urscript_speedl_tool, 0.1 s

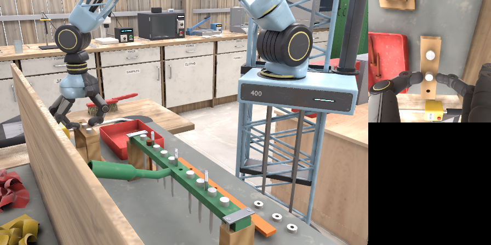R -322 387 975, 0 100 0, -85 -1 -52, 25, tips 0 -26 157, 30 122 159, 0 23 160, -30 125 157. Camera 495, 0 36 93, 100 1 0

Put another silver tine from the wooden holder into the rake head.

speedl(in_tool([0.000, 0.000, 0.000, 0.00, 0.00, 0.00]), a=5)
rq_move(223)
set_thumb([0.000, 0.025, 0.005])
set_index([0.000, 0.000, 0.000])
set_middle([0.000, -0.022, 0.003])
set_ring([0.000, 0.000, 0.000])
